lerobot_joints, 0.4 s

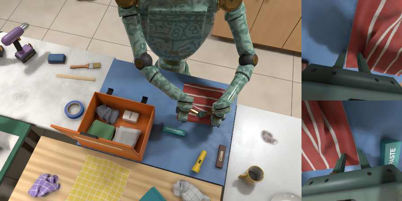R joints 50 -11 -66 48 72 -96 3, 441 71 15, -6 7 -100, 98 -20 -8, 37. L joints 41 29 -52 76 83 -104 -31, 463 223 17, -8 -5 -100, -99 12 7, 34. Torso joints 410. Base. Camera 1073 -58 1368, -47 -4 -88, -5 100 -2
{"right_j1.pos": 50.2, "right_j2.pos": -10.9, "right_j3.pos": -65.9, "right_j4.pos": 47.5, "right_j5.pos": 72.2, "right_j6.pos": -96.4, "right_j7.pos": 3.2, "right_grip.pos": 34, "left_j1.pos": 40.8, "left_j2.pos": 29.0, "left_j3.pos": -51.5, "left_j4.pos": 76.3, "left_j5.pos": 83.1, "left_j6.pos": -104.3, "left_j7.pos": -30.8, "left_grip.pos": 31, "t1.pos": 409.7, "forward.pos": 0.0, "left.pos": 0.0, "turn_left.pos": 0.0}

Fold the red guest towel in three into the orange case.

{"right_j1.pos": 50.2, "right_j2.pos": -11.3, "right_j3.pos": -65.9, "right_j4.pos": 46.2, "right_j5.pos": 71.7, "right_j6.pos": -95.3, "right_j7.pos": 2.2, "right_grip.pos": 34, "left_j1.pos": 40.8, "left_j2.pos": 28.5, "left_j3.pos": -51.7, "left_j4.pos": 75.2, "left_j5.pos": 82.1, "left_j6.pos": -103.6, "left_j7.pos": -31.3, "left_grip.pos": 31, "t1.pos": 409.5, "forward.pos": 0.2, "left.pos": 0.0, "turn_left.pos": 0.0}
